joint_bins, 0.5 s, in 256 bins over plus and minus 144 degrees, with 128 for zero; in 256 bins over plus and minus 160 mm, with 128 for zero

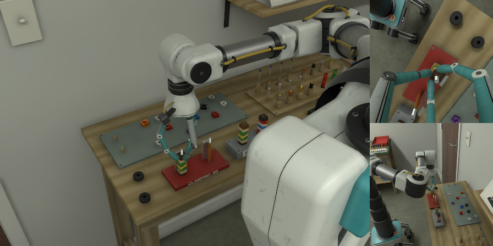R joints 72 47 -86 125 77 -89 85, 453 -134 79, -6 1 -100, 99 -13 -6, 14, tips 0 -4 199, 17 9 199, -15 7 200. Torso joints 420. Camera -102 308 748, 61 -49 -62, -63 -78 -1

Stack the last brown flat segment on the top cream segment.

128 128 128 128 128 128 128 21 128 126 129 131 130 129 124 129 129 128
